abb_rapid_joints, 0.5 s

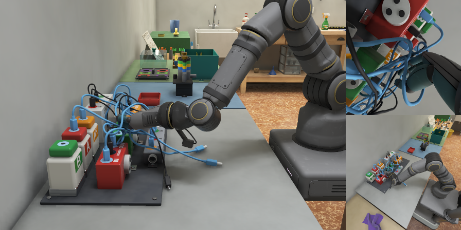R joints -22 33 4 109 60 -61 -117, 591 64 125, 48 -86 -19, 87 49 1, 11, tips 13 30 103, 18 52 105, 3 55 104. Torso joints 521. Base. Camera 476 863 415, 0 -94 -33, -100 0 0
MoveAbsJ [-22.1,32.6,4.4,109.2,59.6,-60.5,-117.1], vmax, fine, tool0;
g_MoveTo 10.9;
Set_thumb [13.0,30.4,103.1];
Set_index [17.5,52.4,104.6];
Set_middle [3.4,55.2,104.5];
Set_torso [521.3];
Set_base [0.0,0.0,0.0];

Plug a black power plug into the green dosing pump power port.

MoveAbsJ [-23.5,31.9,5.4,109.3,62.0,-61.9,-118.7], vmax, fine, tool0;
g_MoveTo 22.9;
Set_thumb [12.8,21.6,103.8];
Set_index [18.3,57.3,105.1];
Set_middle [3.4,56.5,104.9];
